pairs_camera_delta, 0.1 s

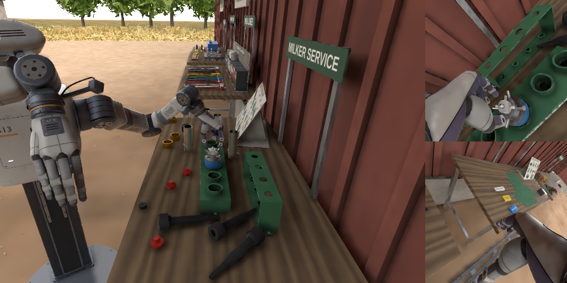R -283 82 543, -1 90 43, 53 37 -76, 96, tips 15 -12 123, 21 106 124, 4 106 125, -13 107 122, -28 104 102. L 2 11 1096, 0 90 44, -98 -9 18, 23, tips 15 -21 124, 15 -73 126, 7 -44 74, -10 -40 66, -21 -39 60. Base. Camera 641, 1 -90 -43

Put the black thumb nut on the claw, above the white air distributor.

L: position x=+0 y=-12 z=-6 rotation rx=+0.1 ry=+0.0 rz=+0.1 grip=-1 thumb thumb_x=+0 thumb_y=+1 thumb_z=+0 middle middle_x=+0 middle_y=+0 middle_z=-1 ring ring_x=+0 ring_y=+0 ring_z=+0 little little_x=-1 little_y=+0 little_z=+0 | base forward=+0 left=+0 turn_left=+0.0
